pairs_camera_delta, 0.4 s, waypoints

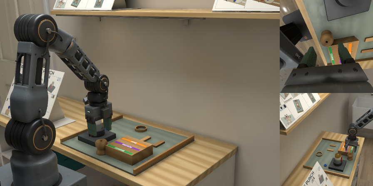R -156 142 1320, 4 96 29, 69 -23 68, 64. Camera 1464, -3 -96 -28

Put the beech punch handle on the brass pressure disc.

position x=+2 y=+51 z=+16 rotation rx=+0.0 ry=-1.4 rz=-0.5 grip=-1
